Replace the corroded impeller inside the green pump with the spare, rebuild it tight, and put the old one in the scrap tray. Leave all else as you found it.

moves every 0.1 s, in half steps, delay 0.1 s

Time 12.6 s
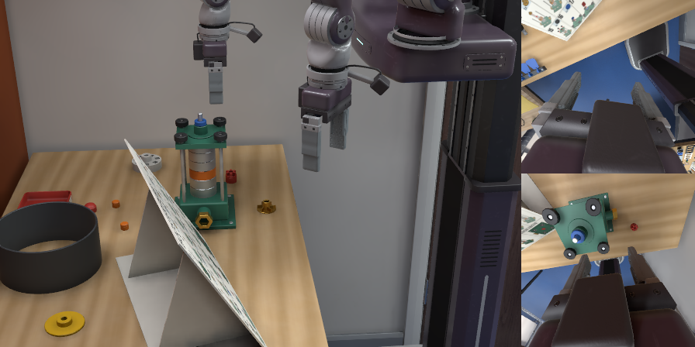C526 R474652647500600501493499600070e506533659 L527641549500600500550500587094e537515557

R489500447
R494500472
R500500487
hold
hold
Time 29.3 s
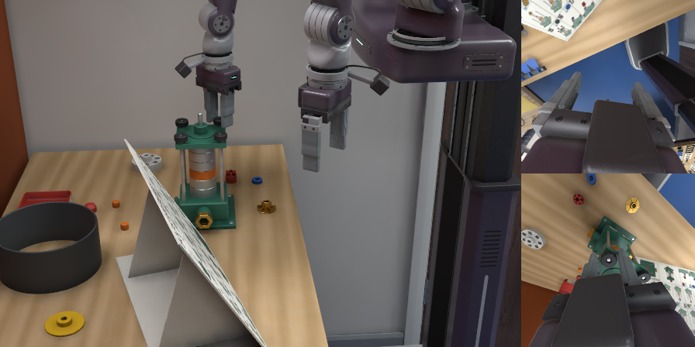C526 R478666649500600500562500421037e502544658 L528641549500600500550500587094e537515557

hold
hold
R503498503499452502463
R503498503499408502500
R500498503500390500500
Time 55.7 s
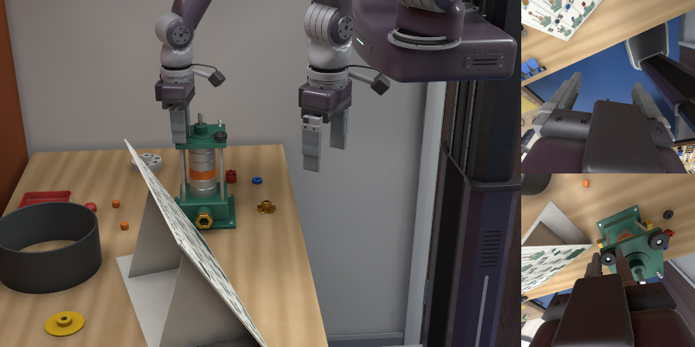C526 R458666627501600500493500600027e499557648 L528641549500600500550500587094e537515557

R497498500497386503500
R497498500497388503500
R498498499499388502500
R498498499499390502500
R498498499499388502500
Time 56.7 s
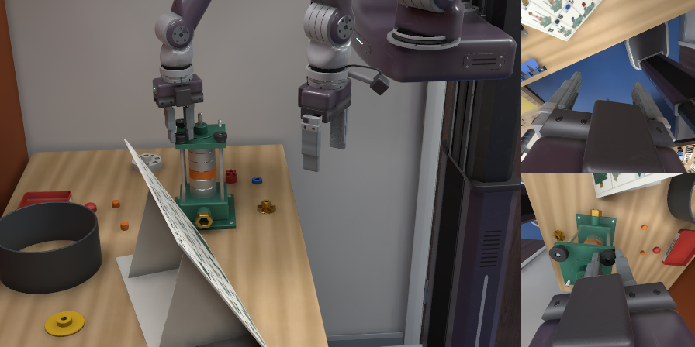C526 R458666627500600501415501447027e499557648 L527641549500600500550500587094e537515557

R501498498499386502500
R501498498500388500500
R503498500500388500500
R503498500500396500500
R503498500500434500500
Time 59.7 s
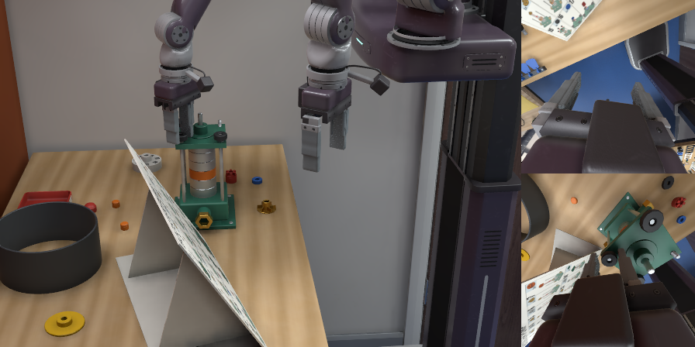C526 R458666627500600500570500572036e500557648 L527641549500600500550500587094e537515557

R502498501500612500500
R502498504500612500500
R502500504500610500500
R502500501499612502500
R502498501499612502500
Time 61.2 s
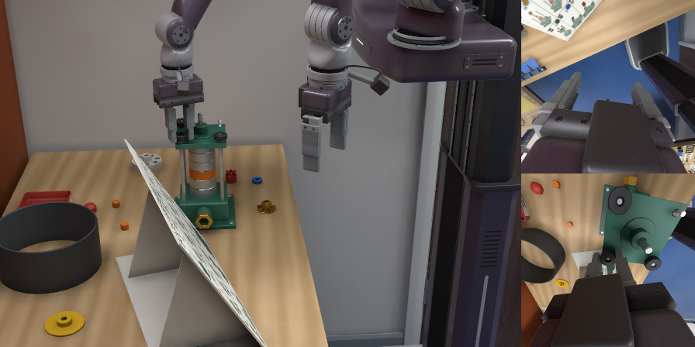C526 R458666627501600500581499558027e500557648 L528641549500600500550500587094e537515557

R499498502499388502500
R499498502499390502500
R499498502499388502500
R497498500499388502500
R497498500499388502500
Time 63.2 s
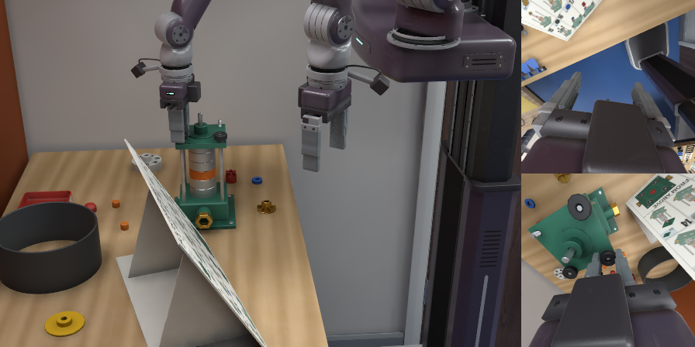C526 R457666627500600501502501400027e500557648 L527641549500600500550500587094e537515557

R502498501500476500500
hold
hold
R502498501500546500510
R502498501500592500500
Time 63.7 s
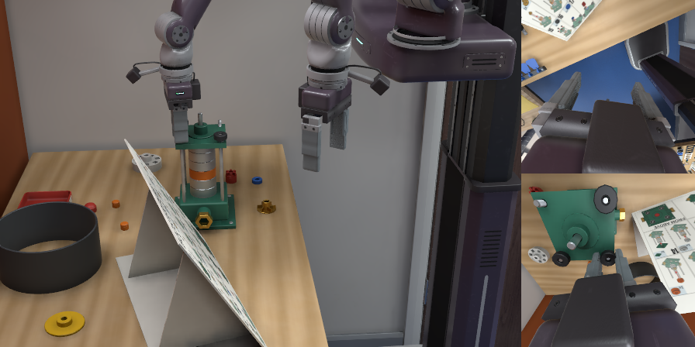C526 R457666627500600501518501402029e500557648 L528641549500600500550500587094e537515557

R503498503498610499500
R503498503498610499500
R503498503500612500500
R502498501500612500500
R502498501500610500500
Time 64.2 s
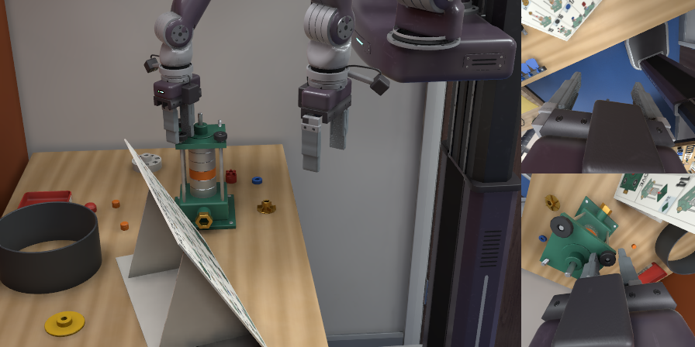C526 R458666627500600500426500433037e500557648 L528641549500600500550500587094e537515557

R500498503500610500500
R502498504500610500500
R503498503500612500500
R502498501498612499500
R502500501498612499500
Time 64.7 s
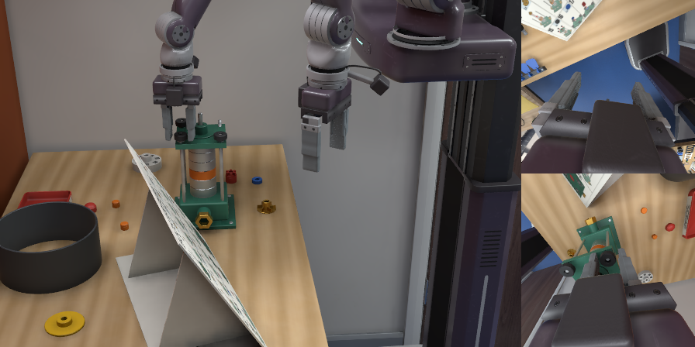C526 R458666627500600500404500529037e500557648 L528641549500600500550500587094e537515557

R502500501500610500500
R503498503500610500500
R503496503498610499500
R503498503498612499500
R500498503500610500500
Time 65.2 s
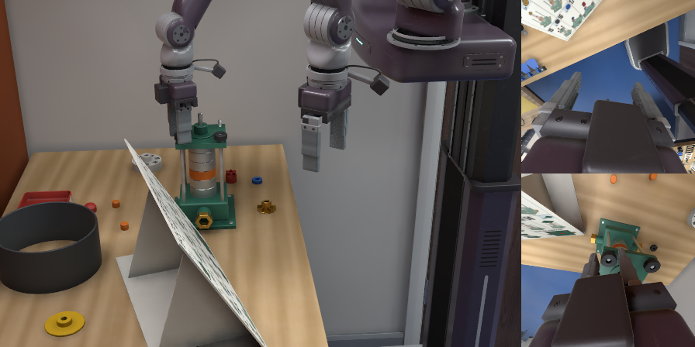C526 R458666627500600500474500597037e500557648 L528641549500600500550500587094e537515557

R500498503500612500500
R502498501498612499500
R502498501498612499500
R503498503500610500500
R503498503500612500500
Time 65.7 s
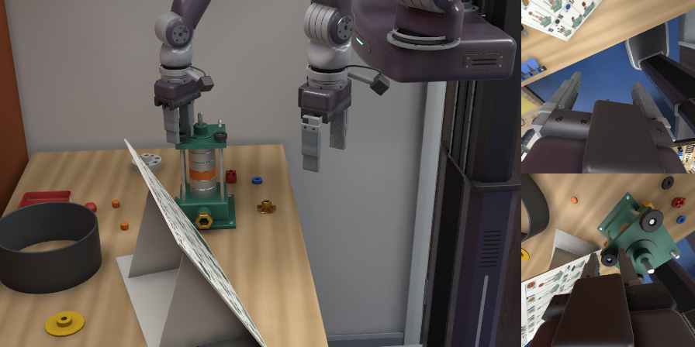C526 R457666627500600500570500571037e500557648 L528641549500600500550500587094e537515557

R502498501500610500500
R502498501500612500500
R503498503500612500500
R503498503500612500500
R500498503500612500500
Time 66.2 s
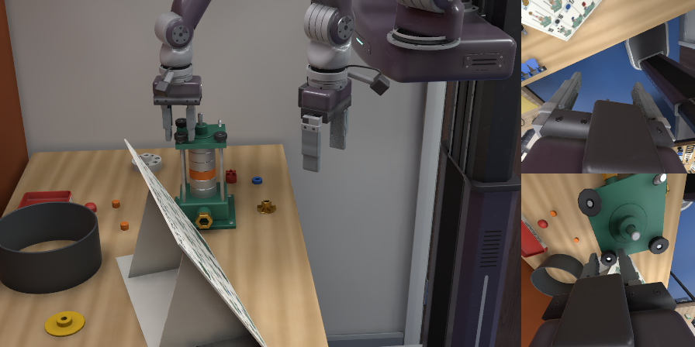C526 R458666627500600500597500477037e500557648 L527641549500600500550500587094e537515557

R500498503499594502463
R503498503499520502500
R503498503500438500500
R500498503500396500500
R500498503500388500500
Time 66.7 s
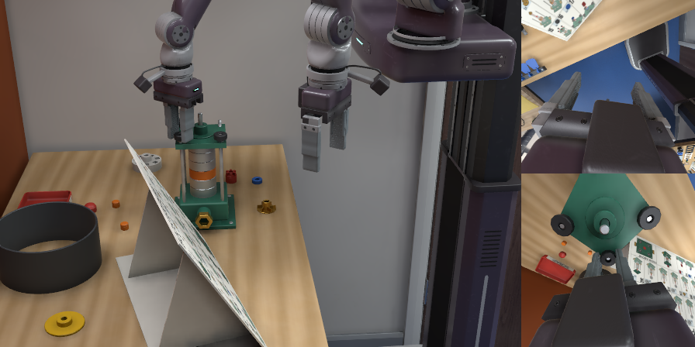C526 R458666627500600500592500460027e500557648 L528641549500600500550500587094e537515557

R500498503500388503500
R500498503499386502500
R500498503499390502500
R499498502500388503500
R499498502500388503500
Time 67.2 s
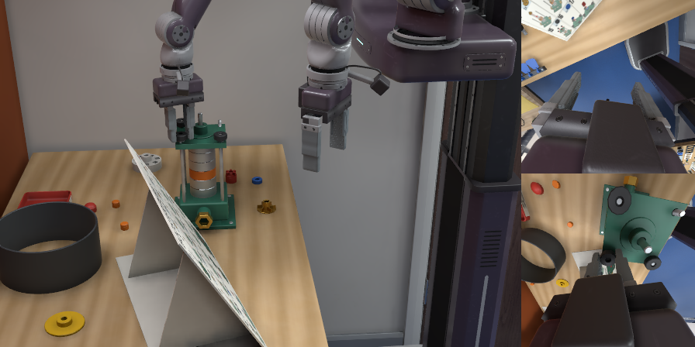C526 R458666627500600500581500558027e500557648 L528641549500600500550500587094e537515557

R499498502499388502500
R499498502499388502500e494496498 Le502500501
R499498502499390502500
R497498500499388502500
R497498500499386502500
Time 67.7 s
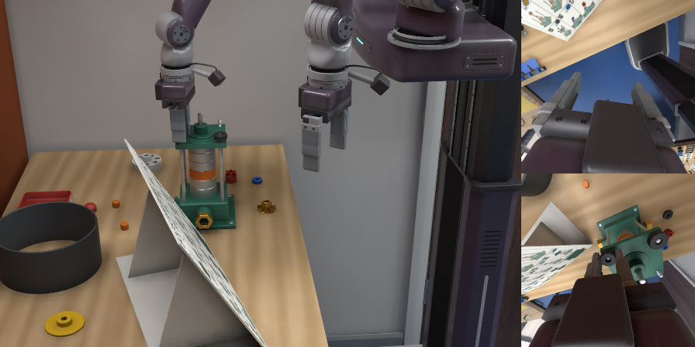C526 R458666627501600500493500600027e499557648 L528641549500600500550500587094e538515557

R497498500499386502500
R497498500499388502500
R498498499499388502500
R498498499499388502500
R498498499499388502500
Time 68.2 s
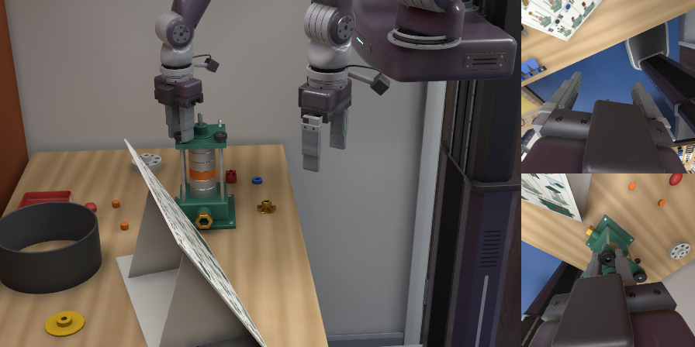C526 R458666627500600501411500545027e499557648 L528641549500600500550500587094e537516557

R498498499499390502500
R498498499499388502500
R501498498497388500500
R501498498500388500500
R501498498500388500500
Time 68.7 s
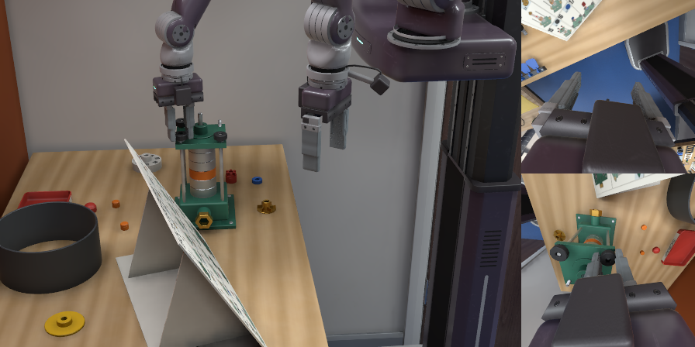C526 R458666627500600500416500446027e499556648 L527641549500600500550500587094e538515557

R501498498499390502500
R501498498499390502500
R503498500500390500500
R503498500500404500510
R502498501500474500509
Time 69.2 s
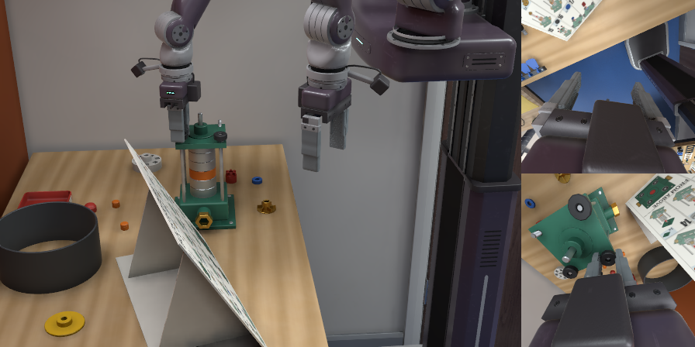C526 R457666627500600501501501400027e499557648 L527641549500600500550500587094e538515557

R502498501500552500500
R502498501499590502500
R503500503499598502500
R503500503498600499500
R503498503498584499464
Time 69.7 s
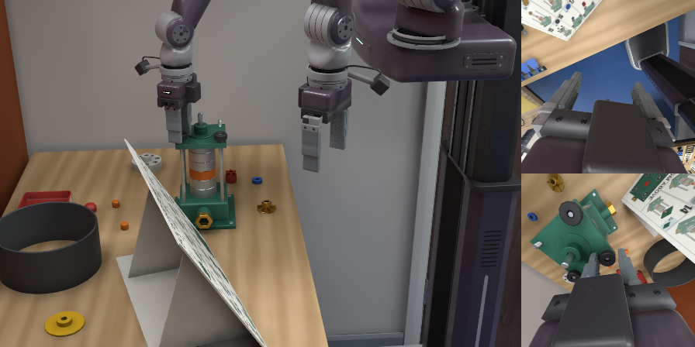C526 R458666627500600500450500413036e499557648 L528641549500600500550500587094e538515557

R500498503500518500500
R499498502502446501500
R500498500500408500500
R499496502500400500500
R499496502499400502500
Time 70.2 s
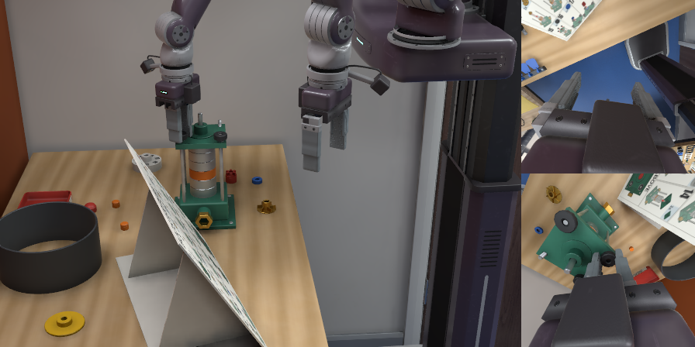C526 R458666627501600500468501405027e499557648 L528641549500600500550500587094e538515557

R500496500499408502500
R499490502499442502500
R499486502499478502500
R500488500
hold
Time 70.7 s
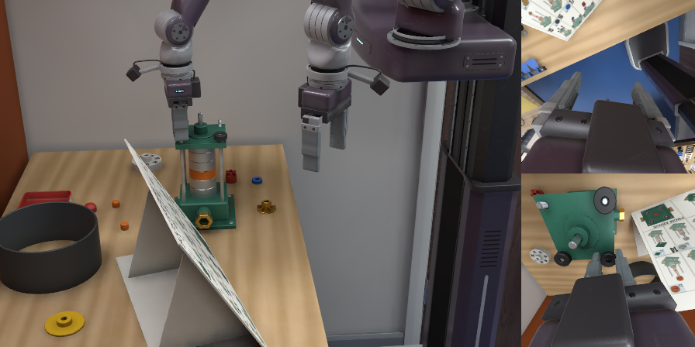C526 R458665627501600500521500402027e500555648 L528641549500600500550500587094e538515557

hold
hold
R502476501499502502500
R500454503499506502500
R506438512500516500500
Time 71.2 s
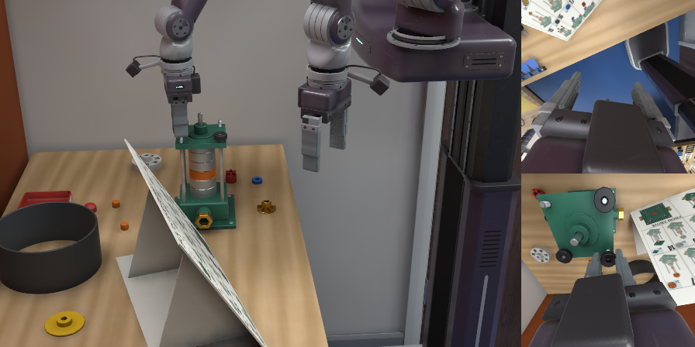C526 R457660627500600500519500402027e501551649 L527641549500600500550500587094e538515557

R513434526501526498500
R522446549501532498500
R531466569501534498500
R537492587501536498500
R539516594501536498500
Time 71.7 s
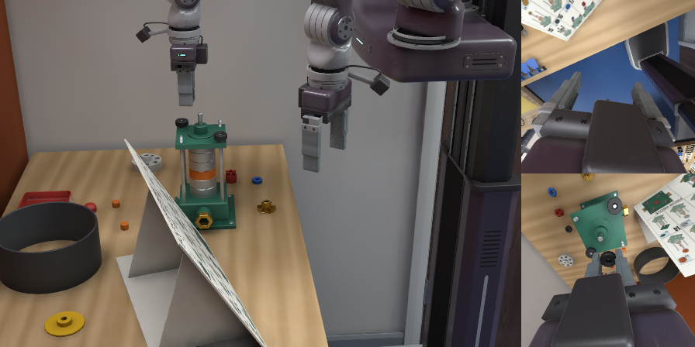C526 R463649640500600500490500400027e504537657 L528641549500600500550500587094e538515557

R539540591501536498500
R535558583501536498500
R533570576500536500500
R531572572502534501500
R531576572502534501500
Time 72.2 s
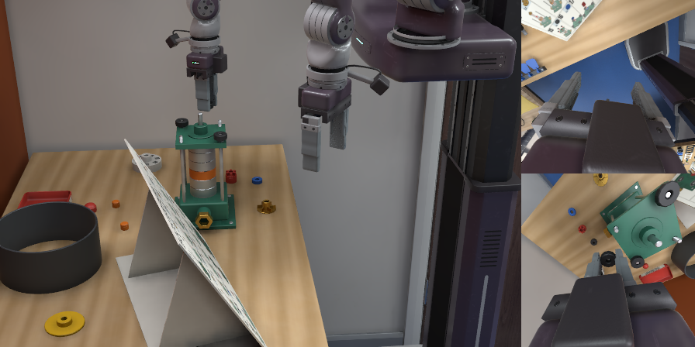C526 R472664661501600500458500409027e500543668 L527641549500600500550500587094e538515557

R531576572502534501500
R531578572502536501500
R531578572502536501500
R530578574500536500500
R531576572500534500500
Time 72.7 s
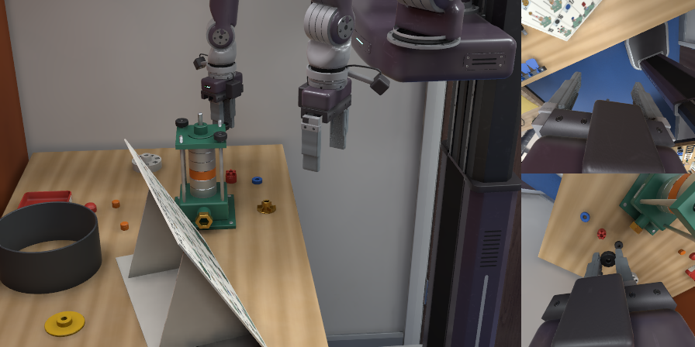C526 R480685680501600500431501427027e495559680 L528641549500600500550500587094e538515557

R531580569502534501500
R528582564500536503500e512582551 Le498500499
R521586550500536503500e526590541 Le497500497
R517588537502534501500e523590529 Le495500496
R511574522502528501500
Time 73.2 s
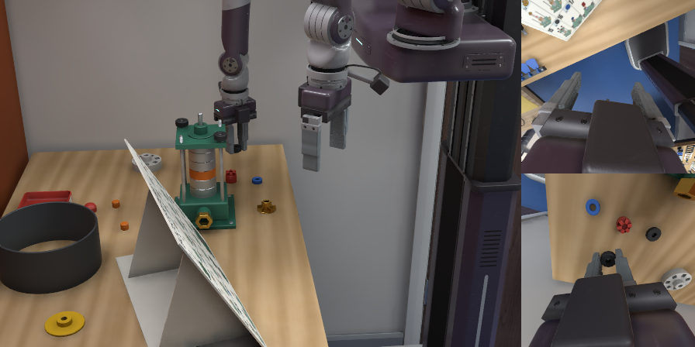C526 R486708694501600500412501453027e498581692 L528641549500600500550500587094e537515557

R505554509502518501500
R503538503502510501500
R502524501
hold
hold
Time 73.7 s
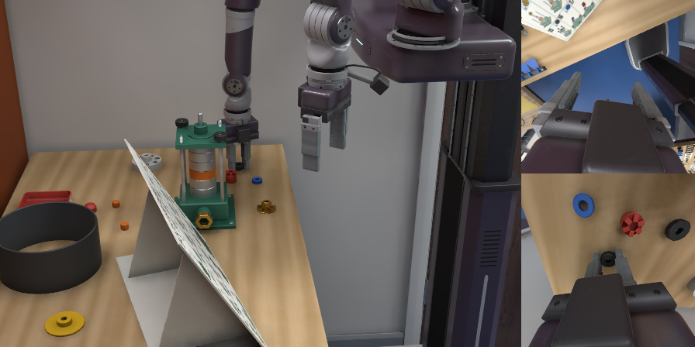C526 R487716695500600500408500461027e499590693 L528641549500600500550500587094e537515557

hold
hold
R502500501
hold
hold
hold
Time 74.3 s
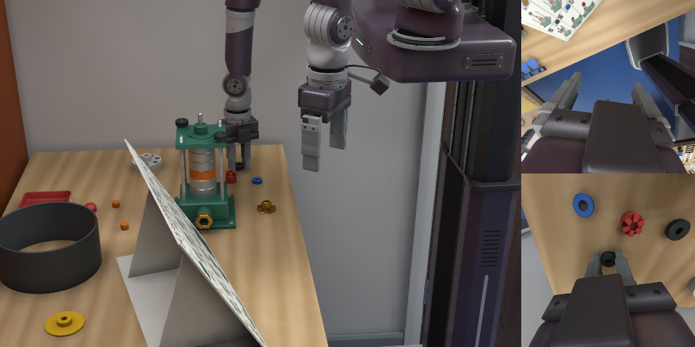C526 R487716695500600500408501461027e499590693 L528641549500600500550500587094e537515557

R502498501
hold
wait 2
R503498500500500500514
hold
hold
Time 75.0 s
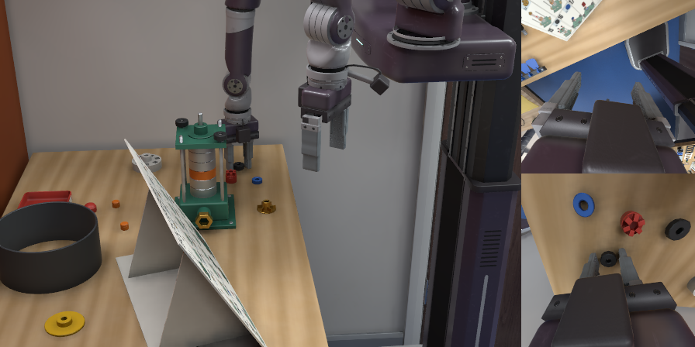C526 R487716695501600500408501461041e499590693 L528641549500600500550500587094e537515557

hold
R500494500
R500478500499502502500
R501458498499508502500
R496442492500520500500
R491434480498530499500
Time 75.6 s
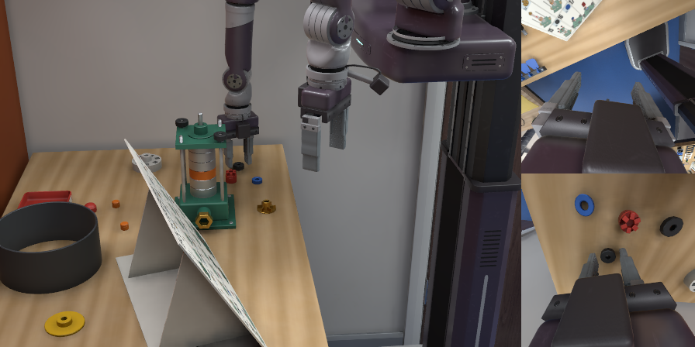C526 R486710695500600500406500465041e498582692 L527641549500600500550500587094e537515557

R483432468498536499500
R476434457500538500500
R471438453501538498500
R471440453500536497500
R472440452498536499500
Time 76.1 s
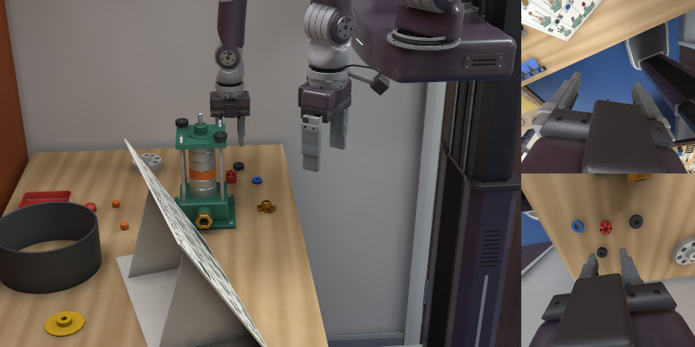C526 R480693685500600501400500497041e497566683 L527641549500600500550500587094e537515557

R474438453498538499500
R474438453498538499500
R472438452498538499500
R472440452498536499500
R470440452498538499500
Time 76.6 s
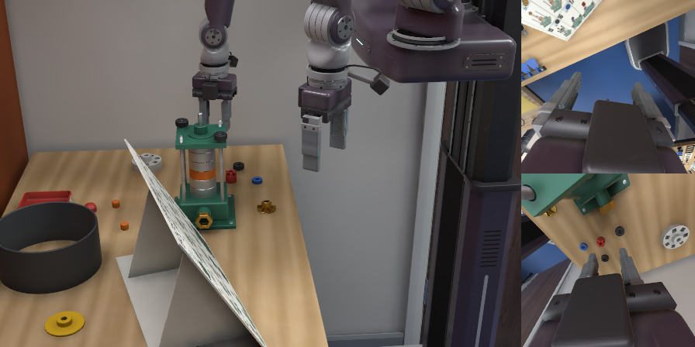C526 R473678673500600500405500531041e498554675 L528641549500600500550500587094e537515557

R469444449498538499500
R468448448500536500500
R467454445500536500500
R467460445498536499500
R466466444497536500500
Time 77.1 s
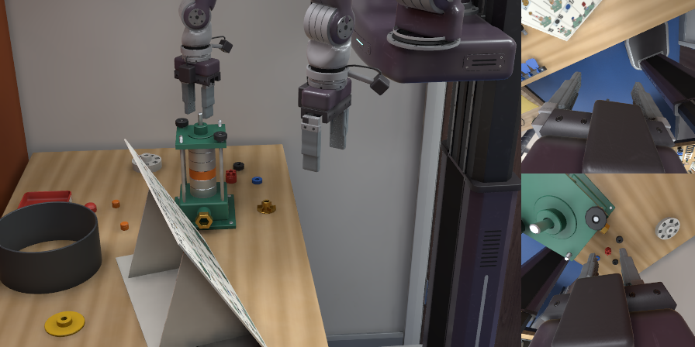C526 R463664659500600501421500561041e500547666 L528641549500600500550500587094e537515557

R469472449497532500500
R478480461500524500500
R485488475500516500500
R493494486
R498496496
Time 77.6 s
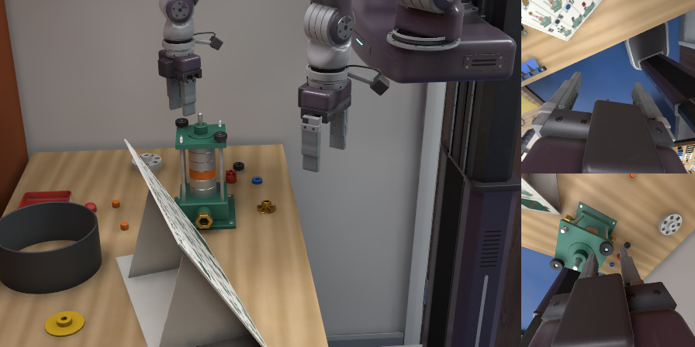C526 R456659648500600500437500578041e499548661 L527641549500600500550500587094e537515557

R500498500499500502500
hold
hold
hold
hold
R503516503
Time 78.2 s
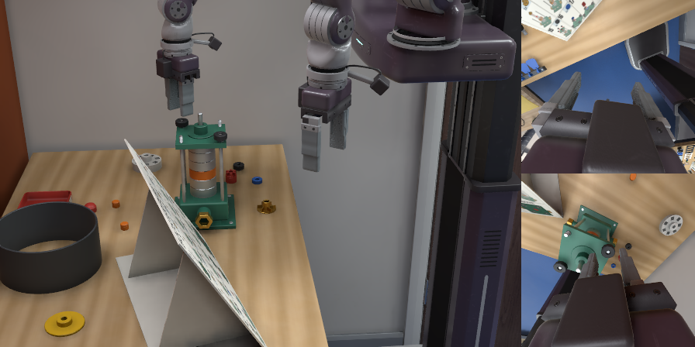C526 R456659648500600500437500578041e500548661 L528641549500600500550500587094e537515557

R503532503
R503536503
R502528501
R502516501
R503506503
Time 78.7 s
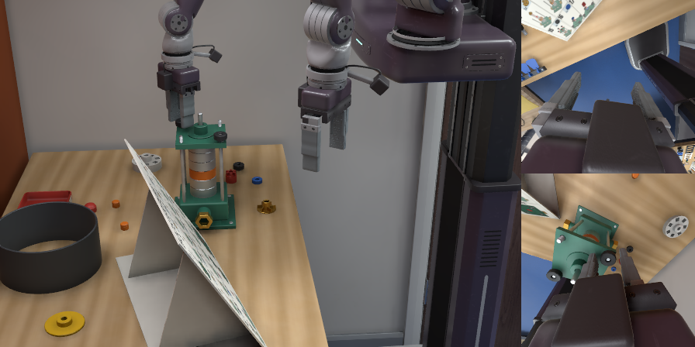C526 R456667648500600500437500578041e498554661 L527641549500600500550500587094e537515557

hold
hold
R502498501500502500460
hold
R500498503500500500500
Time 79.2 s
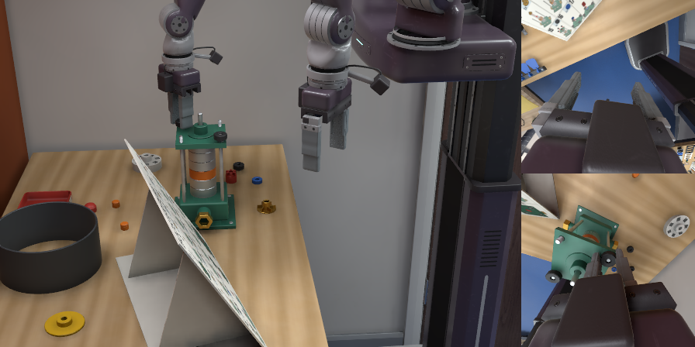C526 R456667648500600500438500578028e498554661 L528641549500600500550500587094e537515557

hold
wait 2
R500498503500460500500
R502498501500420500500
R500498503500404500500
R500498503500402500500
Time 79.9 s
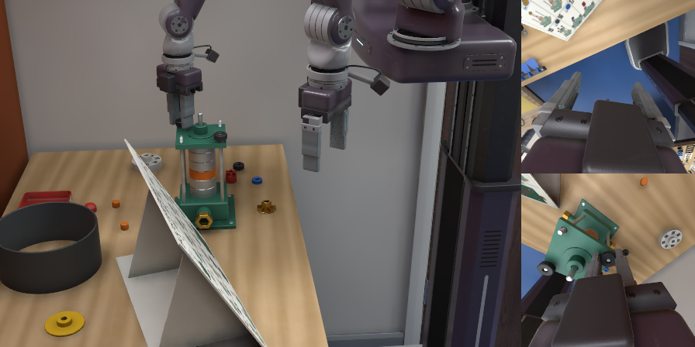C526 R456667648500600500414500550028e498554661 L528641549500600500550500587094e537515557

R500498503500402500500
R500498503500404500500
R500498503500402500500
R500498503500402500500
R499498502499402502500
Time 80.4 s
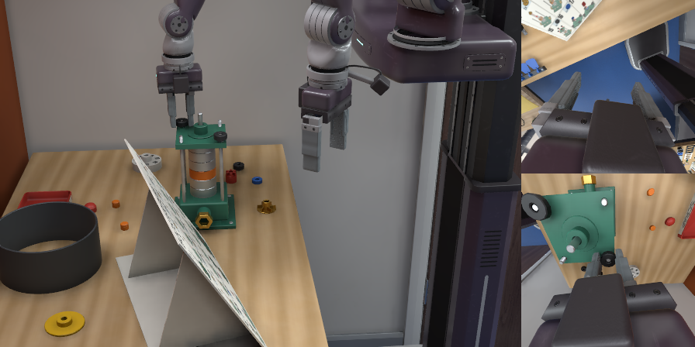C526 R457667648501600500407501463028e498554661 L528641549500600500550500587094e537515557

R499498502499404502500
R499498502499404502500
R499498502500404503500
R499498502500402503500
R499498502499416502510
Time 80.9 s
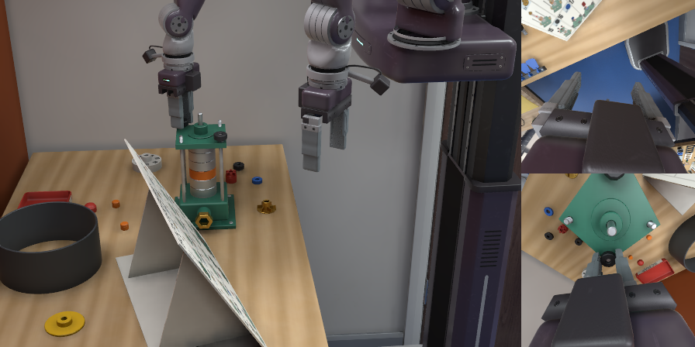C526 R457667648501600500470501405028e498554661 L528641549500600500550500587094e537515557

R499498502499488502509
R500500503500566500500
R502498501500604500500
R502498501500612500500
R503498503500610500500
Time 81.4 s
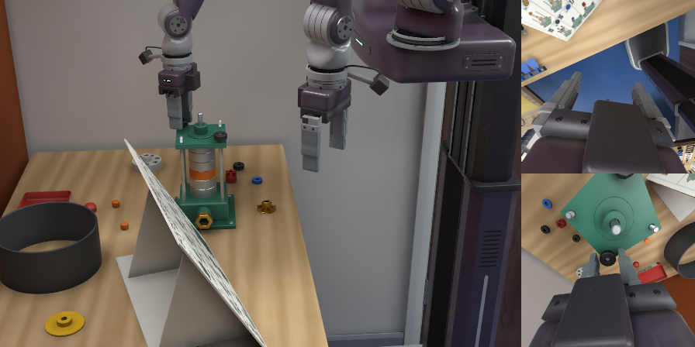C526 R456667648500600500445500417037e498554661 L527641549500600500550500587094e537515557

R503498503500612500500
R503498503500612500500
R502500501500610500500
R502500501500612500500
R502498501498612499500
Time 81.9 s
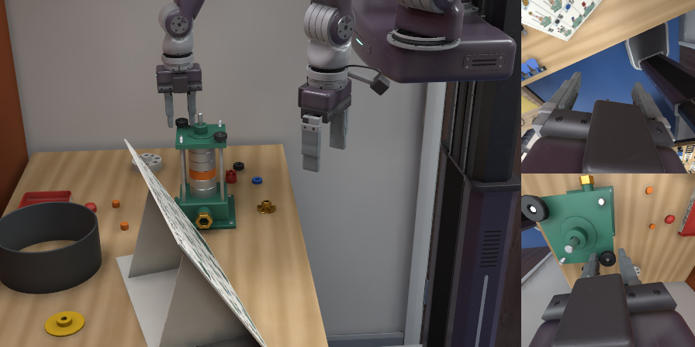C526 R456667648500600500400500504037e498554661 L527641549500600500550500587094e537515557

R503498503498612499500
R503498503500610500500
R502498501500610500500
R502498501500610500500
R502498501498610499500
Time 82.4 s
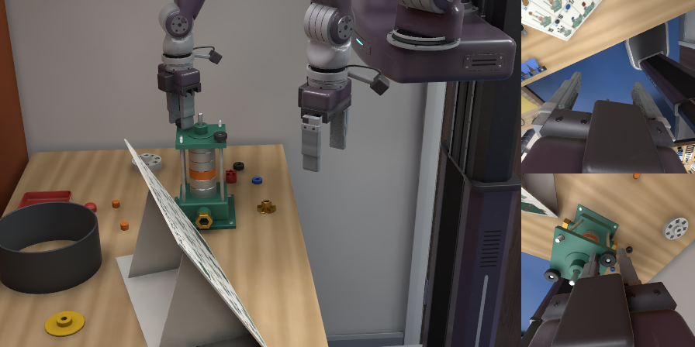C526 R456667648500600500452500588037e498554661 L528641549500600500550500587094e537515557

R502498501498612499500
R502498501500612500500
R503498503500612500500
R503498503500612500500
R502498501500610500500
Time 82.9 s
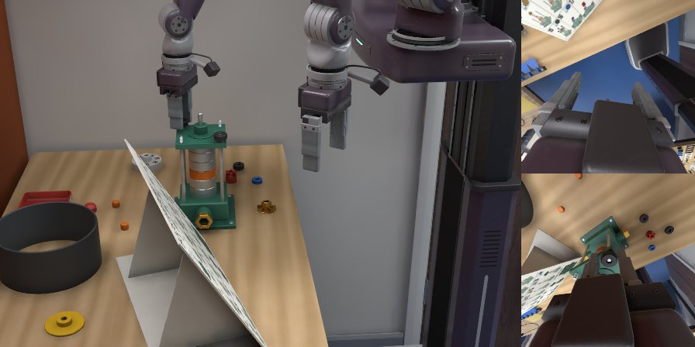C526 R456667648500600500551500586037e497554661 L527641549500600500550500587094e537515557

R502500501500612500500
R502500501499612502500
R503498503499612502500
R503498503500610500500
R502498501498610499500
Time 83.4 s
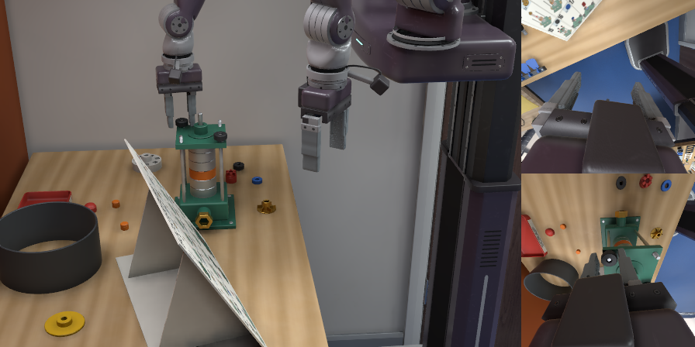C526 R456667648500600500600500501037e497554660 L527641549500600500550500587094e537515557

R502498501500612500500
R500498503500612500500
R502498501500596500463
R502498501499518502500
R503498503499436502500
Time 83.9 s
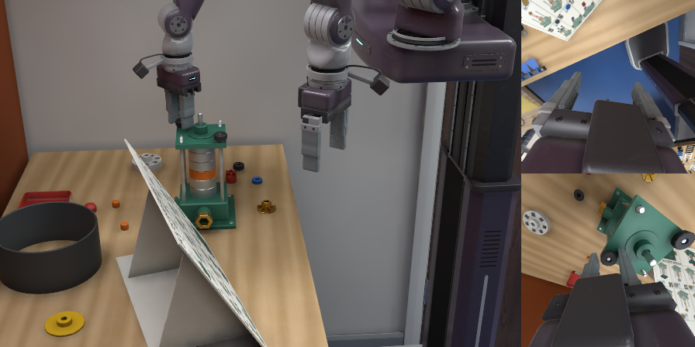C526 R456667648501600500562500422027e497554661 L528641549500600500550500587094e537515557

R502498504502396501500
R500498503502388501500e506506502 Le498500499
R500498503500386500500
R500498503499386502500
R499498504499388502500
